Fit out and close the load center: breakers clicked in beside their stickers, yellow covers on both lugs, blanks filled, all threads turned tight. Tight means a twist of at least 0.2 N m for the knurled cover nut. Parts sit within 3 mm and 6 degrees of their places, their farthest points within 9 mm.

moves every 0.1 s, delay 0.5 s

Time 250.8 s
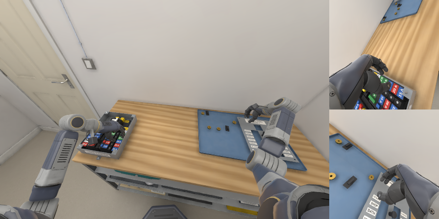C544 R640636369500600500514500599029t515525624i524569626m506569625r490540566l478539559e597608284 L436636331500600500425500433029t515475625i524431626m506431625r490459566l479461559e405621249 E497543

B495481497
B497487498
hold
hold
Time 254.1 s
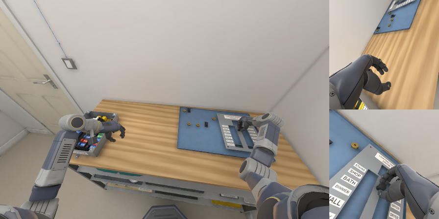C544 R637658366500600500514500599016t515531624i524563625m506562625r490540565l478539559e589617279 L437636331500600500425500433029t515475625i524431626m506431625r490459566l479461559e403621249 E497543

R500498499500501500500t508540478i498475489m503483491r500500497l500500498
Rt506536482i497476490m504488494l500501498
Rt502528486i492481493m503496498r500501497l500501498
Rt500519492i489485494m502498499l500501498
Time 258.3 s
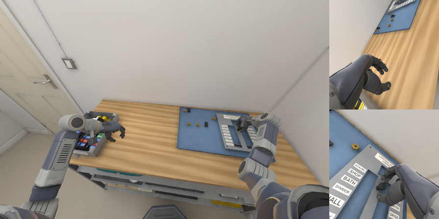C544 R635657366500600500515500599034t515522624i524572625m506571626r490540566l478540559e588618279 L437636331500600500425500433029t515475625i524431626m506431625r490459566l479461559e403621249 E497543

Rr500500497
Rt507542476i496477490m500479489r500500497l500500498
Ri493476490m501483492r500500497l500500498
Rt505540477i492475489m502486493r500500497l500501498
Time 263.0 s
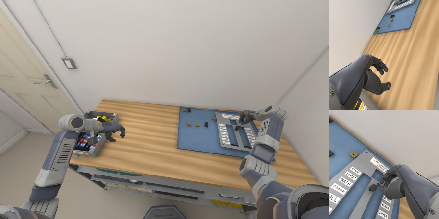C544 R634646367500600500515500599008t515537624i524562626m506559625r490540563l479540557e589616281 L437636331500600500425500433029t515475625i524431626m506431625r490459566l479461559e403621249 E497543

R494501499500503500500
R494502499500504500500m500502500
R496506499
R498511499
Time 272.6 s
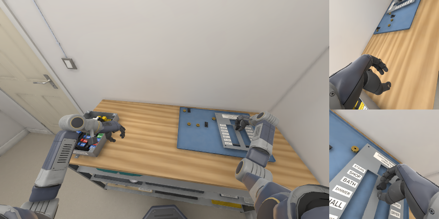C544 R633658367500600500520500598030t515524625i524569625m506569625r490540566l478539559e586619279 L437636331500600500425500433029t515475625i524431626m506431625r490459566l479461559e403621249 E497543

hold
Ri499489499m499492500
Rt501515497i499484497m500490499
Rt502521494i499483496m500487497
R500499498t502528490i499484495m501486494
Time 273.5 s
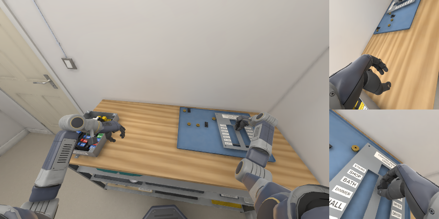C544 R633659367500600500520500598012t515532626i521561627m504559627r490540566l478539559e586619279 L437636331500600500425500433029t515475625i524431626m506431625r490459566l479461559e403621249 E497543

hold
hold
hold
R499496499
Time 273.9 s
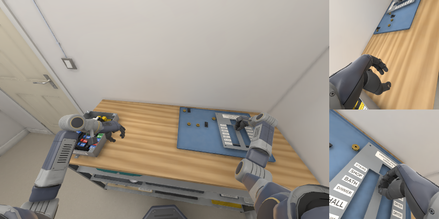C544 R633660367500600499520501598009t515537625i522562627m503560625r490540566l478539559e585619279 L437636330500600500425500433029t515475625i524431626m506431625r490459566l479461559e403621249 E497543

R499495499
R499495499
hold
hold
R499495499
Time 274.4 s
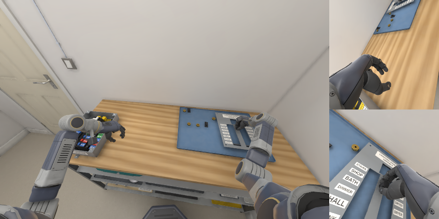C544 R633659367500600500520500598008t515539624i522563627m503561625r490540566l478539559e586619279 L437636330500600500425500433029t515475625i524431626m506431625r490459566l479461559e403621249 E497543

R499493499
R499490499
R499488499
R499486499
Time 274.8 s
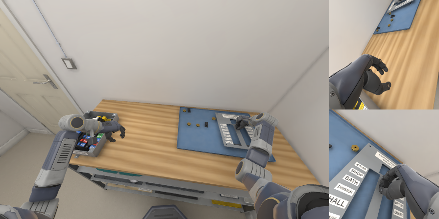C544 R633659367500600500520500598008t515539624i522563627m503561625r490540566l478539559e586619279 L437636330500600500425500433029t515475625i524431626m506431625r490459566l479461559e403621249 E497543

R499484499
R500485499
R500487498
R499491498
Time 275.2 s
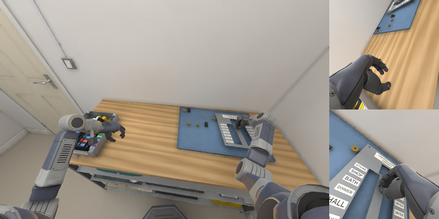C544 R633657367500600500520500598007t515540624i522563627m503561625r490540566l478539559e586619279 L437636330500600500425500433029t515475625i524431626m506431625r490459566l479461559e403621249 E497543

R499494499
hold
hold
hold
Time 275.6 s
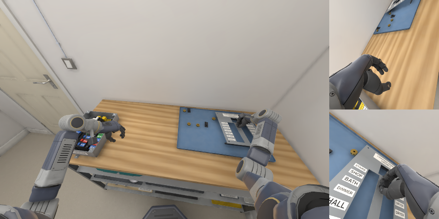C544 R633652367500600499520501598007t515540624i522563627m503561625r490540566l478539559e586618280 L437636330500600500425500433029t515475625i524431626m506431625r490459566l479461559e403621249 E497543

hold
R499498498
R499499498
hold
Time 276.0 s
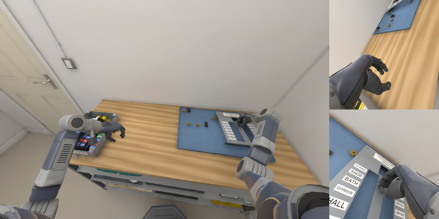C544 R633651367500600500520501598007t515540624i522563627m503561625r490540566l478539559e586618280 L437636330500600500425500433029t515475625i524431626m506431625r490459566l479461559e403621249 E497543

hold
hold
R499487499
R499475499
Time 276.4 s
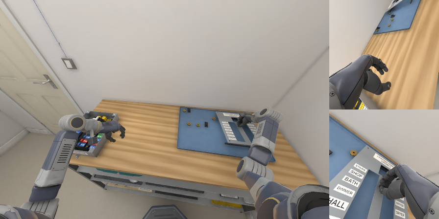C544 R633651367500600499520501598007t515540624i522563627m503561625r490540566l478539559e586618280 L437636330500600500425500433029t515475625i524431626m506431625r490459566l479461559e403621249 E497543

R500461499
R498454498
R492451497501504500500
R483455496501509500500
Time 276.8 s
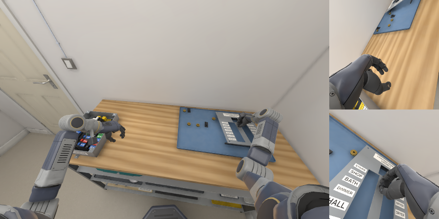C544 R633650367500600499520501598007t515540624i522563627m503561625r490540566l478539559e586618280 L437636330500600500425500433029t515475625i524431626m506431625r490459566l479461559e403621249 E497543

R470469494500517499500
R459485492500525500500
R452495490500528500500
R452497490500529500500
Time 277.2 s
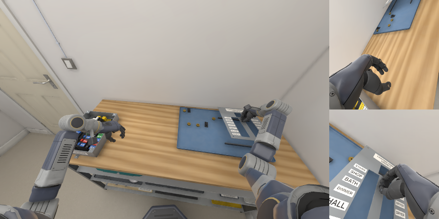C544 R632633367500600500522500597007t514540624i522563627m503561625r490540566l478539559e588614283 L437636330500600500425500433029t515475625i524431626m506431625r490459566l479461559e403621249 E497543

R453498491500528500500
R456498491500526500500
R466498492500521500500
R477498495500514500500
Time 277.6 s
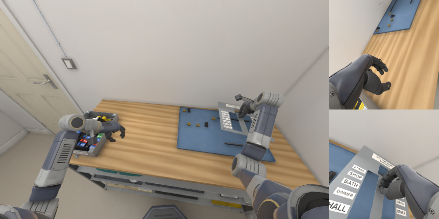C544 R616625364500600500553500585007t514540624i522562627m503561625r490540566l478539559e579619283 L437636330500600500425500433029t515475625i524431626m506431625r490459566l479461559e403621249 E497543

R489499497499507500500
hold
hold
hold
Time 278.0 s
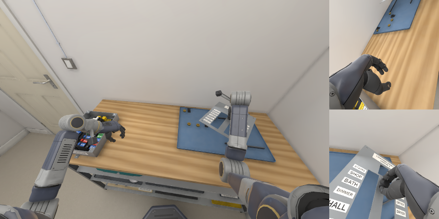C544 R598625361500600501580499560007t514540624i522562627m503561625r490540566l478539559e569623283 L437636330500600500425500433029t515475625i524431626m506431625r490459566l479461559e403621249 E497543

hold
hold
B500501502
B501506510
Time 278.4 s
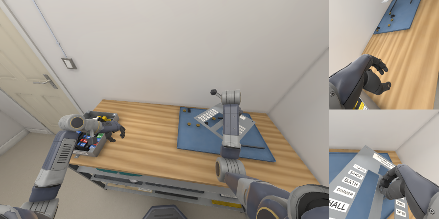C544 R595625360500600500584500554007t514540624i522563627m503561625r490540566l478539559e568622284 L437636330500600500425500433029t515475625i524431626m506431625r490459566l479461559e403621249 E497543

B501513521
B501519531
B501525541
B502531550
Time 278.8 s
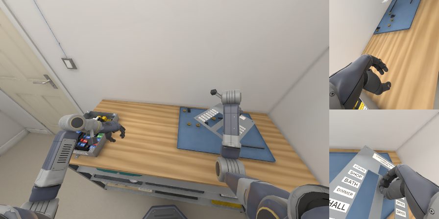C544 R596625360500600500584500554007t514540624i522562627m503561625r490540566l478539559e568622284 L437636330500600500425500433029t515475625i524431626m506431625r490459566l479461559e403621249 E497543

B502536558
B502540565
L499499498 B501543571
B501546575
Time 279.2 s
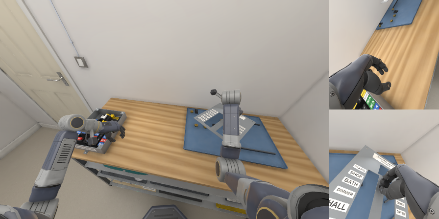C544 R595626360499600500584501554007t514540624i522563627m503561625r490540566l478539559e567622284 L436636330500600500425500433029t515475625i524431626m506431625r490459566l479461559e402621248 E497543

B501548578
B501549579
B501548579
B501547577
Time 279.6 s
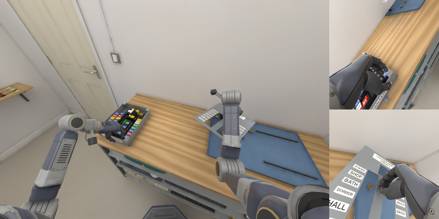C544 R595626360500600500584501555007t514540624i522563627m503561625r490540566l478539559e567622283 L436636330500600500425500433029t515475625i524431626m506431625r490459566l479461559e403621248 E497543

B502545574
B502542569
R501497498 B501538563
B501534555
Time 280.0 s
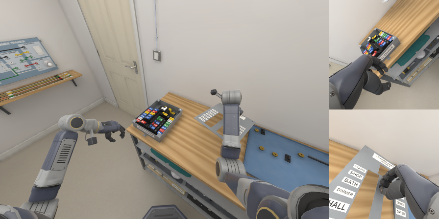C544 R596625360500600500584500555006t514541624i522562627m503561625r490540566l478539559e568622283 L437636330500600500425500433029t515475625i524431626m506431625r490459566l479461559e404621248 E497543

B501529547
B502523538
B501516528
B501510517
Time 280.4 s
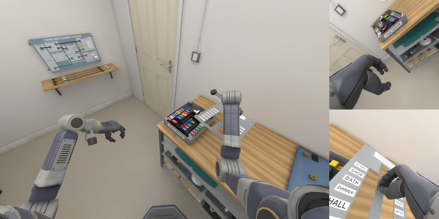C544 R596625360500600500584500555005t515542623i522562627m503562625r490540566l478539559e568622283 L437636330500600500425500433029t515475625i524431626m506431625r490459566l479461559e404621248 E497543

B500504507
hold
hold
hold
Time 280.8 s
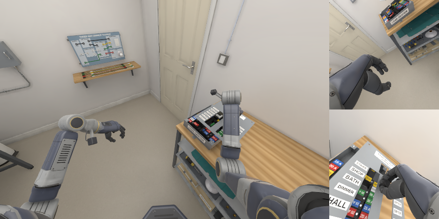C544 R596625360500600500584500555005t515542623i522562627m503562625r490540566l478539559e569622284 L437636330500600500425500433029t515475625i524431626m506431625r490459566l479461559e405621249 E497543

hold
hold
R499497506
R500497515
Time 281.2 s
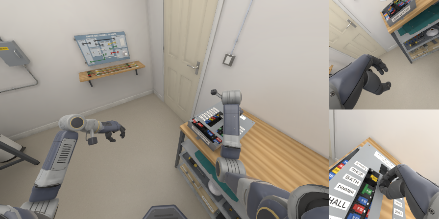C544 R596625360500600500584500554005t515542623i522562627m503562625r490540566l478539559e567622284 L437636330500600500425500433029t515475625i524431626m506431625r490459566l479461559e403621249 E497543

R501497525
R500497530
R499497525
R499497516
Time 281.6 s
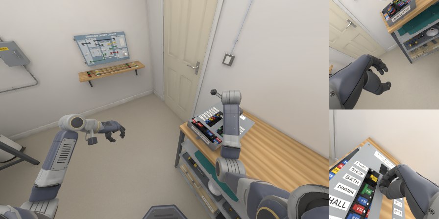C544 R596625361500600500584500555005t515542623i522562627m503562625r490540566l478539559e568622285 L437636330500600500425500433029t515475625i524431626m506431625r490459566l479461559e404621249 E497543

R500497507
hold
hold
hold
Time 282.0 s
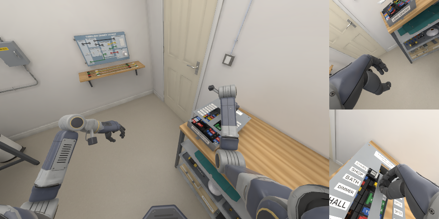C544 R595625373500600499584501555005t515542623i522562627m503562625r490540566l478539559e568616292 L437636330500600500425500433029t515475625i524431626m506431625r490459566l479461559e403621248 E497543

hold
hold
hold
R500497498
